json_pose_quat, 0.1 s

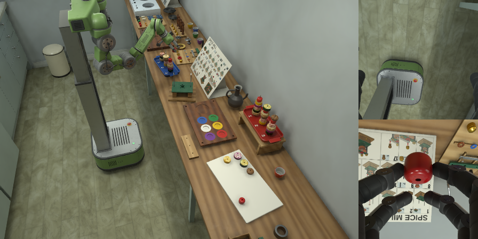R 577 -39 1109, 57 8 -82, -15 99 -1, 27, tips 19 -21 146, 18 22 146, -18 14 145, -18 -15 144. L 95 750 1008, 0 0 -100, 100 10 0, 126, tips 18 74 147, 18 -74 147, -18 -74 147, -18 74 147. Base. Camera 108 -1749 2141, 20 68 -71, 96 -28 0
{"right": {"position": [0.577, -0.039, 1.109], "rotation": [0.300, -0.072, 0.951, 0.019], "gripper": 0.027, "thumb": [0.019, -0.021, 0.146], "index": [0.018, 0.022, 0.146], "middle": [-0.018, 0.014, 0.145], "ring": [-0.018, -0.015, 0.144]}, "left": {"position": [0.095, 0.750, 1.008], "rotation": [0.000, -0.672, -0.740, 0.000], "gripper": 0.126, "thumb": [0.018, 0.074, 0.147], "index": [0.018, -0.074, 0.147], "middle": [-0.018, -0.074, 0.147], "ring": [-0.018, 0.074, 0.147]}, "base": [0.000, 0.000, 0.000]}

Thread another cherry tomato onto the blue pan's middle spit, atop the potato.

{"right": {"position": [0.564, 0.017, 1.092], "rotation": [0.300, -0.073, 0.951, 0.021], "gripper": 0.012, "thumb": [0.019, -0.016, 0.145], "index": [0.018, 0.015, 0.145]}}
